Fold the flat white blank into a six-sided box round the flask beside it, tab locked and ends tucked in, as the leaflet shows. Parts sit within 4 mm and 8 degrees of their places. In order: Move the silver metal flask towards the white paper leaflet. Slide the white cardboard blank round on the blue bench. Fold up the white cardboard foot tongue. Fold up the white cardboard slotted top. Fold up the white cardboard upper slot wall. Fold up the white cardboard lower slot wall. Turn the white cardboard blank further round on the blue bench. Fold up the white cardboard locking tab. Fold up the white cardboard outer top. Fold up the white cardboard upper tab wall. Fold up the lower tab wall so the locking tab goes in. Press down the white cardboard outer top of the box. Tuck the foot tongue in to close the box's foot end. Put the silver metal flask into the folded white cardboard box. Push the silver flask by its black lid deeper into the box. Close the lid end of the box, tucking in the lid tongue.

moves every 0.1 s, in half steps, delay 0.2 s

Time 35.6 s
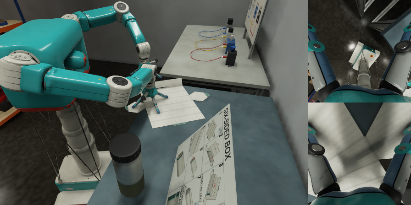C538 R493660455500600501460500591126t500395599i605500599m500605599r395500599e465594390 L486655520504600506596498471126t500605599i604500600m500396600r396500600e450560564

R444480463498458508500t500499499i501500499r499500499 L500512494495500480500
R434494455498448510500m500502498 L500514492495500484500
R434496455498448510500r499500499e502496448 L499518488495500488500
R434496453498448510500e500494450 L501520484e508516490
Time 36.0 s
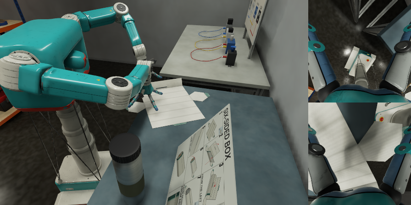C538 R485653449497600500441498581126t500395599i604500600m500603601r396500600e466591383 L487658518517598503594484471126t500605599i604500600m500396600r396500600e448562566

R438500457500452508500e498496458 L503522482498500496500e511516483
R461516474500470506500e495508476 L503524482
R486534491 L501524482
R498536500 L507514472
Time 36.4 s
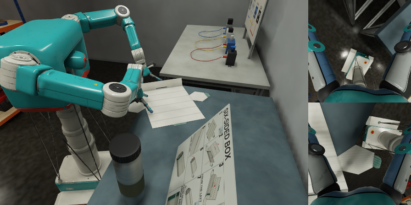C538 R472654440492600498417494555126t500396600i604500600m500604601r396500601e466590372 L488663515522598501594479471126t500605599i604500600m500396600r396500600e450565565

R500526500500500500500 L506502464
R500516498 L503488474
R498514498 L502478490
Rr498500498 L502472498502500504500
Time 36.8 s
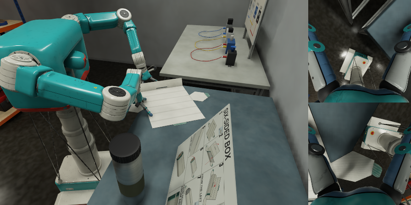C538 R472659440493600499415495553126t500395599i604500600m500604601r396500600e465593371 L489665509522598501593479471126t500605599i604500600m500396600r396500600e453569560

Rt500499499 L502468498502500510500
Rr498500497 L502466494505500514500r498500497
L504468490505500514500r497500496
Rr498500497 L503470486503500514500
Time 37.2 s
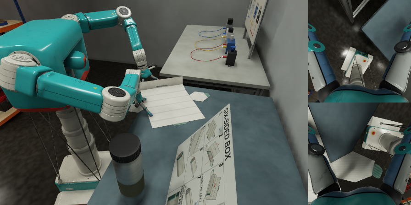C538 R472660440495600499415496553126t500395600i604500600m500604600r396500600e465593371 L489660508517598502594484471126t500605599i604500600m500396600r397500601e453566559

L503472484503500514500r495500494
L505476482505498514500r495500493
L505480478505498512500r494500493
Rt500499499 L505482476502500508500r495500493e513492473
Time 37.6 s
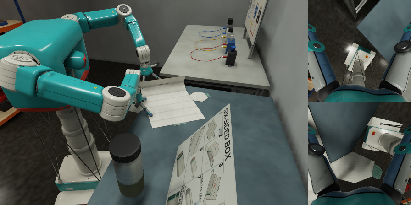C538 R472660440495600499415496553126t500395599i604500600m500604600r395500599e465593371 L489654505507600506595495470126t500605599i604500600m500396600r397500602e455563556

L505486474r495500493e509492478
L507490474r494500492e509496480
Rt500499498 L505492474r494500492
L507496474r494500492
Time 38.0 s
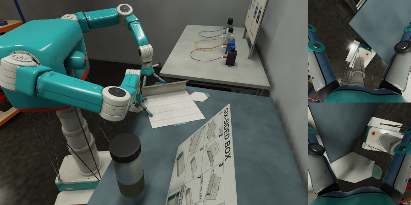C538 R472660440495600499415496553126t500395599i604500600m500604600r395500599e465593371 L490651500503600507595500470126t500605599i604500600m500396600r396500601e458561550

L507502474
L505506476r494500491
L505506478
Rr499500498 L503504486r494500491
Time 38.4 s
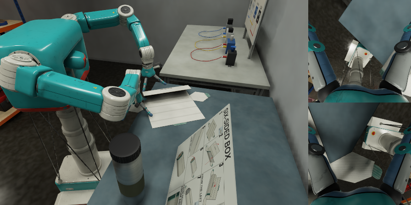C538 R472660440495600499415496553126t500395599i604500600m500604600r395500599e465593371 L492651494502600507595500470126t500605599i604500600m500396600r396500600e460562545

L500500498r494500491
L497492518
L494486534
L490490545
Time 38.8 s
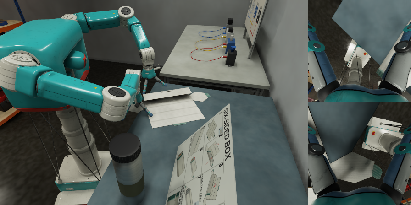C538 R472660440495600499415496553126t500395599i604500600m500604600r395500599e465593371 L492652492502600507596500470126t500605599i604500600m500396600r395500599e461563543

L488500549
L488514549r495500492
L490522545r498500498
L495516526r499500499
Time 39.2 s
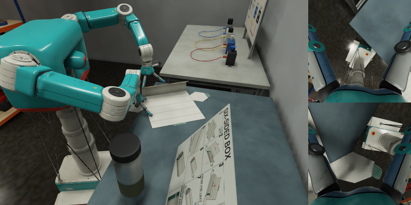C538 R472660440495600499415496553126t500395599i604500600m500604600r395500599e465593371 L490651502503600507596499470126t500605599i604500600m500396600r395500599e458561550

Lr499500499
Rt500500499
hold
Rr499500499
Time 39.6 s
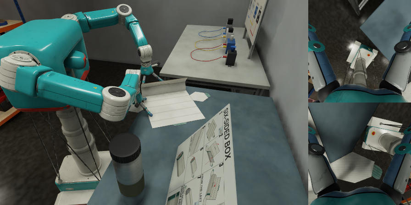C538 R472660440495600499415496553126t500395599i604500600m500604600r395500599e465593371 L489654507503600507596500470126t500605599i604500600m500396600r396500601e456562555

hold
hold
R498486498t500499498 L504508496495500486500
R500464492 L506520492491500472500
R508466460 L503528486491500474500
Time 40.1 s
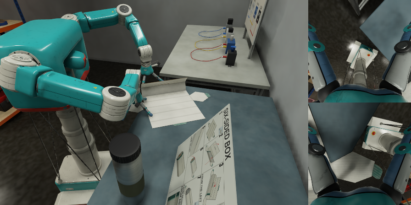C538 R472659440495600499415496553126t500396600i604500600m500604600r396500600e465593371 L489654507504600507596498471126t500605599i604500600m500396600r396500600e456562554

R515482427498502504500t500498497r499500498 L503530482493502480500
R511502441 L505536474495502486500e511528479
R503518480 L507540470
R500524500 L508524466
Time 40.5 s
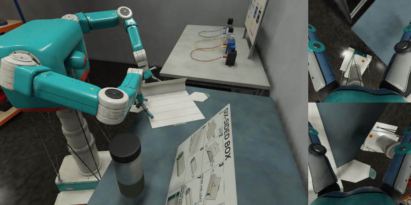C538 R474655429491600498416494554126t500397601i604500600m500604600r396500601e464590363 L491661503521598501593480470126t500605599i604500600m500396600r396500600e455566556

R500522500 L508504462
R498514498 L503488472
Rr498500497 L500478490
Rt500498498 L500470498500500504500
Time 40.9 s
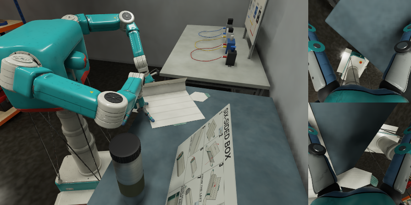C538 R474659429492600498416494554126t500396600i604500600m500604600r396500600e463592361 L493665495522597501593479470126t500605599i604500600m500396600r396500600e458571549

Rr498500497 L502468498502500510500
L502468494505500514500r498500497
Rt500498498 L502468490505500514500r497500496
Rr498500498 L501468486505500514500r496500495
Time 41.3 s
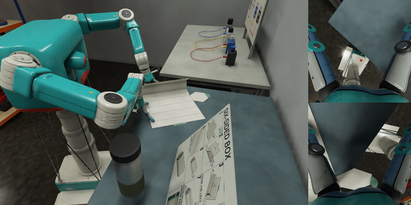C538 R474659429493600498416495554126t500396600i604500600m500604600r395500599e463592361 L493660495518598502594484470126t500605599i604500600m500396600r397500602e459567548

Rt500498497 L501472484503500514500r495500494
L503476480503500514500r494500493
L505478478505500512500r495500493
L505482474r495500493
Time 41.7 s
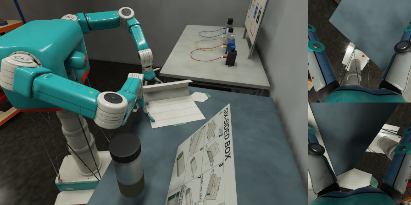C538 R474659429493600499416495554126t500395599i604500600m500604600r396500600e463592361 L493654492507600505595495469126t500605599i604500600m500396600r397500602e460565544

L503486474500498502500r495500493
Rr497500496 L503490474r494500492
L505494474
L505496472
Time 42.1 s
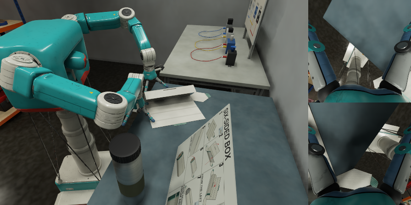C538 R474659429493600499416495554126t500395599i604500600m500604600r395500600e463592361 L494651487503600507595499470126t500605599i604500600m500396600r397500601e462564539

L505500474r494500492
L505504476r494500491
Rr497500496 L505508480
L503504488
